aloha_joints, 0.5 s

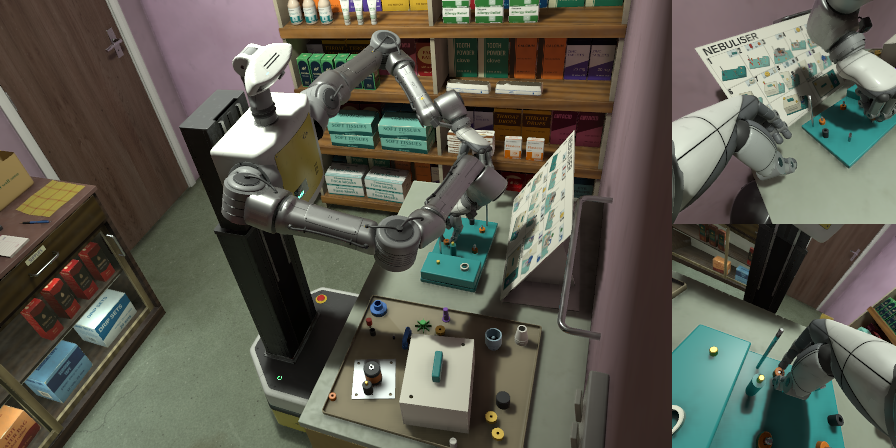R joints 76 15 -70 80 113 -95 -84, 501 75 45, -3 -13 -99, -97 24 0, 4, tips 16 36 134, 17 64 135, 7 48 69, -11 46 62. L joints 26 89 -47 132 58 -26 51, 529 300 108, -1 -38 -93, -94 31 -11, 32, tips 15 -27 134, 25 -74 136, 7 -75 135, -11 -43 71. Torso joints 665. Base. Camera 832 -1061 1168, -39 65 -65, 91 37 -18
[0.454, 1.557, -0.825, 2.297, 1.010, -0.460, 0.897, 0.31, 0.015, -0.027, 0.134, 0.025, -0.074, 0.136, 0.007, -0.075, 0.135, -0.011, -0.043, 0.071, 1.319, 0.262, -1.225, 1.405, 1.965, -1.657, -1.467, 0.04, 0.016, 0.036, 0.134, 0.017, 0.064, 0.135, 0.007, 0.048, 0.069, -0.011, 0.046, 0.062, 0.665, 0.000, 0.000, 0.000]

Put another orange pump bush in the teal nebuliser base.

[0.454, 1.557, -0.825, 2.296, 1.010, -0.460, 0.897, 0.30, 0.015, -0.027, 0.134, 0.026, -0.075, 0.135, 0.007, -0.075, 0.135, -0.011, -0.043, 0.071, 1.304, 0.252, -1.235, 1.390, 1.947, -1.650, -1.482, 0.00, 0.017, 0.050, 0.130, 0.019, 0.050, 0.131, 0.007, 0.048, 0.068, -0.011, 0.047, 0.061, 0.665, 0.000, 0.000, 0.000]
